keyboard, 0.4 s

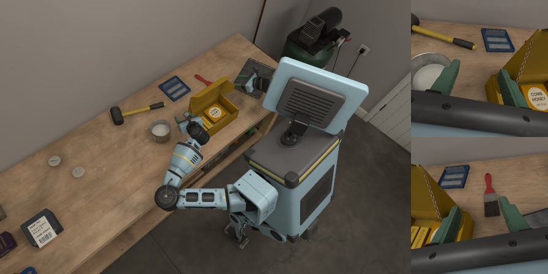R 260 1170 1049, -74 47 48, 55 0 83, 62. L -29 1167 792, -40 46 79, 89 0 45, 62. Base. Camera 2234, 6 86 50, 100 -7 0

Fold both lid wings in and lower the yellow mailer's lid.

R> a10 r2 s4 q5 l1 L> d4 r2 w11 e6
